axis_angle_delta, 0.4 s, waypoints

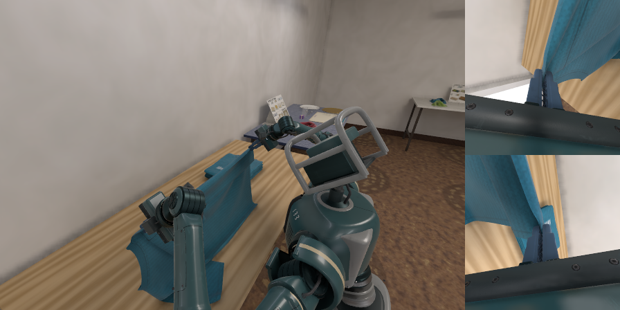R 439 -279 1094, 74 0 -67, 67 0 74, 4. L 443 349 1094, 74 0 -67, -67 0 -74, 4. Base. Camera 10 640 1530, 46 -78 -43, -86 -51 1

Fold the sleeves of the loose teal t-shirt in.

right position: 3.8 0.0 -3.6; rotation: 0.38 0.92 -0.05 0.3; gripper: 0.1
left position: 3.8 0.0 -3.6; rotation: 0.03 1.00 -0.02 4.1; gripper: 0.3
base: 0.0 0.0 0.0
